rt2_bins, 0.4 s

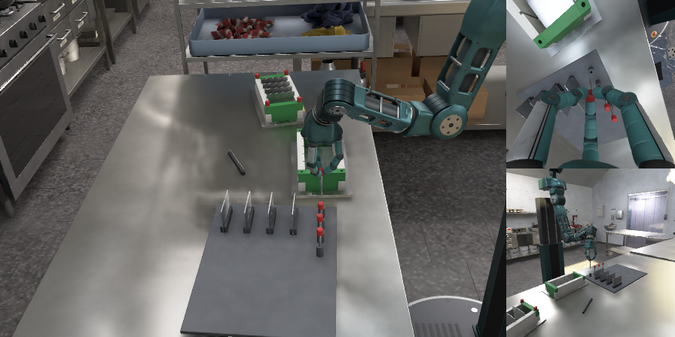R 454 22 162, 1 0 -100, -48 88 0, 9, tips 0 -13 151, 10 6 152, -12 7 152. Base. Camera 490 1200 953, 9 -83 -55, -100 -7 -6

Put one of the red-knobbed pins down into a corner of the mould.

0 128 128 144 128 128 128 255 128 128 128 128 128 128 128 128 128 128 128 128
